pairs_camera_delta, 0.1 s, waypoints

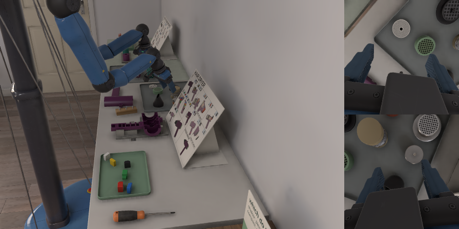R -18 -145 1669, 35 66 67, 63 37 -68, 68. L -139 -285 1846, 12 83 55, 72 31 -62, 94. Base. Camera 802, 1 -87 -49

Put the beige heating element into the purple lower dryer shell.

R: position x=-4 y=-14 z=+59 rotation rx=+2.7 ry=+0.2 rz=-1.9 | L: position x=+1 y=+0 z=+0 rotation rx=-0.3 ry=+0.7 rz=+0.4 | base forward=+0 left=+0 turn_left=+0.0
